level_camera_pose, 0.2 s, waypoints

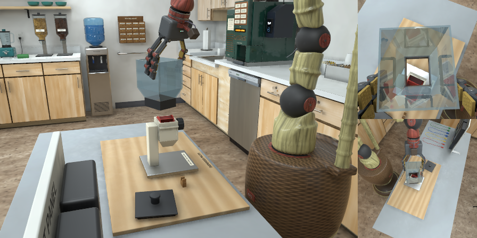R -49 156 997, -26 92 27, 73 0 69, 105. Camera 496, 0 31 95, 100 1 0
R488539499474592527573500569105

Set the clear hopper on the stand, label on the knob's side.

R489539493478593530583501556098
